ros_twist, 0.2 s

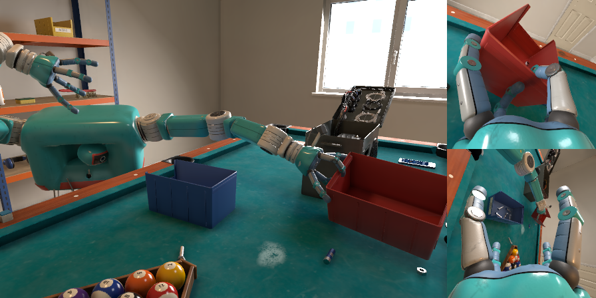R 448 117 375, -19 87 -45, 88 36 31, 126, tips 0 -73 123, 72 0 123, 0 72 123, -72 0 123. L 679 778 152, 64 69 -34, 53 -9 84, 2, tips 0 12 111, 78 0 120, 0 -4 102, -84 0 117. Camera 1338 349 433, -95 17 -27, 17 99 0

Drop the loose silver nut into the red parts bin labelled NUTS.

right_twist: {linear: {x: 0.000, y: 0.000, z: 0.000}, angular: {x: 0.00, y: 0.00, z: 0.00}}
right_gripper: {position: 0.126}
right_thumb: {thumb_x: 0.000, thumb_y: 0.000, thumb_z: 0.000}
right_index: {index_x: 0.000, index_y: 0.000, index_z: 0.000}
right_middle: {middle_x: 0.000, middle_y: 0.000, middle_z: 0.000}
right_ring: {ring_x: 0.000, ring_y: 0.000, ring_z: 0.000}
left_twist: {linear: {x: -0.002, y: 0.000, z: -0.003}, angular: {x: 0.00, y: 0.00, z: 0.00}}
left_gripper: {position: 0.000}
left_thumb: {thumb_x: 0.000, thumb_y: 0.000, thumb_z: 0.000}
left_index: {index_x: 0.000, index_y: 0.000, index_z: 0.000}
left_middle: {middle_x: 0.000, middle_y: 0.000, middle_z: 0.000}
left_ring: {ring_x: 0.000, ring_y: 0.000, ring_z: 0.000}
